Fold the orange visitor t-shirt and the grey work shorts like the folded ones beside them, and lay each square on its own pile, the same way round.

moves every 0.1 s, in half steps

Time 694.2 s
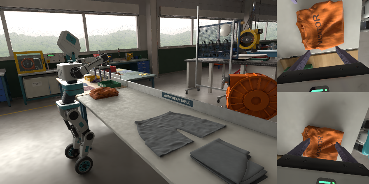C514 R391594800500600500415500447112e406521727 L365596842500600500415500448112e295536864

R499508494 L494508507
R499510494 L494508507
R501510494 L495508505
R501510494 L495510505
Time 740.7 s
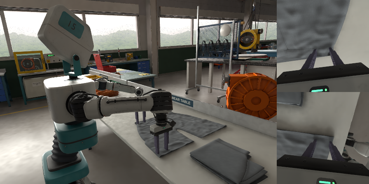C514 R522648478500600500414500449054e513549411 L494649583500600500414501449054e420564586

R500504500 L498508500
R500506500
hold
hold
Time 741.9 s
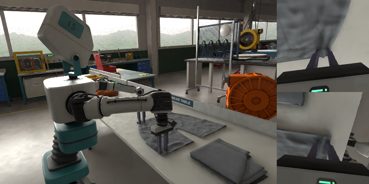C514 R523649479500600500414500449033e513550412 L495649583501600500414501449032e422564585

R506506501500500500495 L505510505500500502496
R505506503 L505510505
R505506503500500500495 L503510505502500500495
R505508503 L505512505
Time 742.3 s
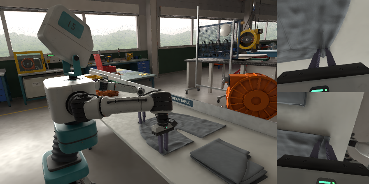C514 R524649480500600500414500449024e513550413 L496649584500600500414500449024e423565584

R505508503498500501494 L505512505500500500494
R507508504 L505510505
R506508501500500500494 L503512507500500500495
R506506501 L504512507
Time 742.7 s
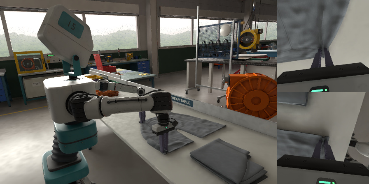C514 R525649481500600500414500449014e513550414 L498649584501600500414500449013e424565583

R508506502500500500493 L504512507502500500493
R509506504498500500493 L506512508502500500493
R508506502 L504512507501500502495
R506508501500500500500 L503512505500500502495
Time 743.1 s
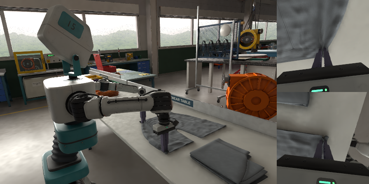C514 R526649481500600500414500449007e513550415 L499649585500600500414500449009e426565582

L501512504500500500495
hold
L499514504
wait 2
R502504499 L499510504
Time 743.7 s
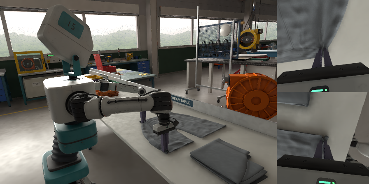C514 R526649482500600500414500449007e513551415 L499649585500600500414500449009e426565582

R500500498 L497508503
R500494498 L497500503
R499484498 L496494501
R497478497 L492486500
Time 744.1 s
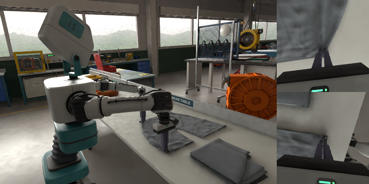C514 R526647481500600500414500449006e513550414 L498648585500600500414500449009e425565583

R493476496 L490482498
R489474493500500502500 L487484495
R483474492499500504500 L480488489
R477476486497500503500 L473492485
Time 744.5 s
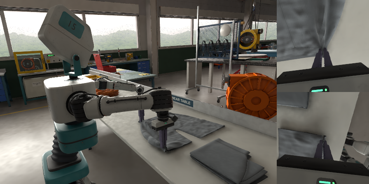C514 R523641480499600499414498449006e513547411 L495645583501600500414501449009e421563586

R473476483497500503500 L466494480
R466476480497500503500 L460494476
R462478477497500503500 L456494475
R458480476497500503500 L453496475500500502500e471488520
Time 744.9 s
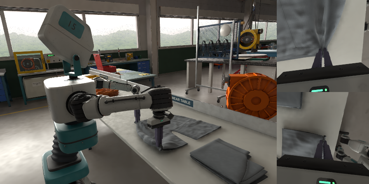C514 R516636475497600498414496449006e512544406 L486643578501600501414501449009e414562591

R456482475497500505500 L451496472
R457484473 L451496472
R459484474497500503500 L451498472
R458482476497500503500e492484480 L451498472
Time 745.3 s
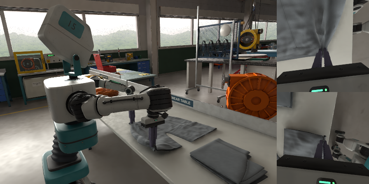C514 R506632470494600496414493449006e510543401 L475643572500600501414501449009e406560595

R460482478497500505500 L453496473
R462482479497500505500 L457496473
R464482477497500505500 L458496476
R466482478497500505500 L458496476
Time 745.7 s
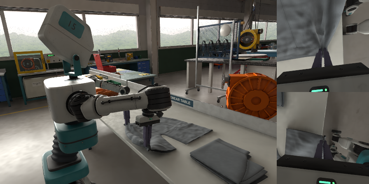C514 R498628465491599494415489449006e509540397 L466642566500600501414501449009e400560598

R464482479497500505500 L458496476
R464482479497500505500 L458496476e478494507
R464482479497500505500 L458496476e478494507
R464482479497500505500 L458496476e480494506
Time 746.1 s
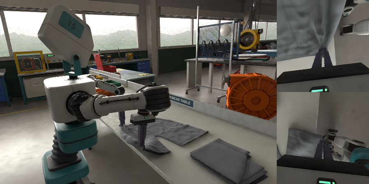C514 R490624460487599493415485449006e507539393 L457641561500600500414500449009e395559599

R466484480497500505500 L458498476
R468484480497500505500 L462496477
R470486481497500505500 L464498479
R475488484 L469498483
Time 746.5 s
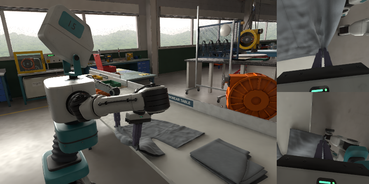C514 R484621456484598491416481450006e506539390 L449640556500600500414500449009e390559600

R478490487497500503500 L473498485
R482492490 L478498489
R485494492 L482500490
R489496493 L487500493
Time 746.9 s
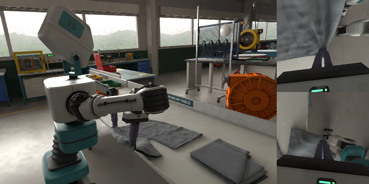C514 R480619454483598490416480450006e505538389 L444640553500600500414500449009e388559601

R493498496498500501500 L493500496
hold
hold
R500500498
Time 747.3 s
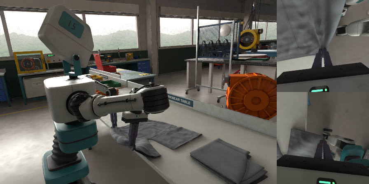C514 R479619454482598489416479450006e505538389 L444640553500600500414500449009e388559601

hold
hold
hold
R504498501 L500498502
R505494503 L501496502
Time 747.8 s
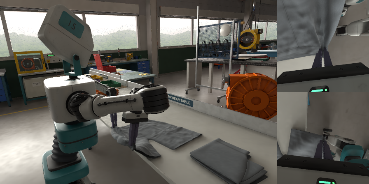C514 R480619454482598489416479450006e505538389 L444640553500600500414500449009e387559601

R511490507500500502500 L505494503500500502500
R516486510 L509492504499500504500
R523482514500500502500e501486513 L513490507497500503500
R526480519500500502500 L514488509497500503500
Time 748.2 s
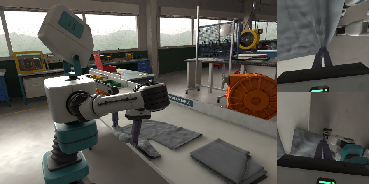C514 R484616456481597489416478450006e505537390 L446638554498600499414497449009e389558601

R532476522500500502500 L516484510497500505500
R536474523499500504500 L520482511497498505500
R540472524497498503500 L522482513497498505500
R539472526 L522482513497500505500
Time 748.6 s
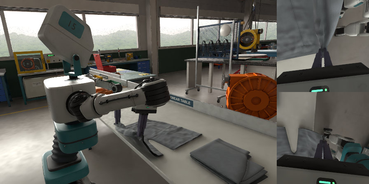C514 R492610462478597487417475450006e507534395 L450634557493600496415492448009e392557600

R539474526500500502500 L522482513499500506500
R539474526499500504500 L522482513499500506500
R539476526 L522482513497498505500e517488496
R539476526498498501500 L523484516497498505500e517488496
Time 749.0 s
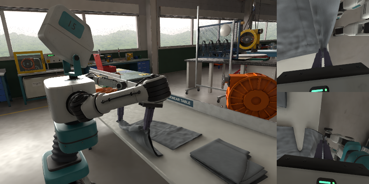C514 R500604467476596486418473450006e508533401 L455630560489599493416487448009e396555599

R541476526498498501500 L521484515496500507500e522490495
R541476526500500502500 L523482514496500509500
R541476526500500502500e503488538 L523482516496498509500
R541478526499498504500e503488540 L523482516496498509500
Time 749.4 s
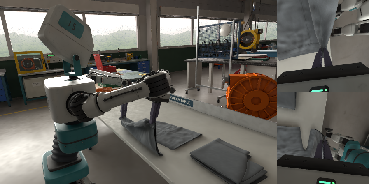C514 R509599473474595485419470449006e509531409 L460626563482598490417479448009e401553597

R541478528 L523484516496500507500
R541478526498498501500 L523484516496500507500
R541478526498498501500 L523484516496498509500
R541480526 L523484518496498507500
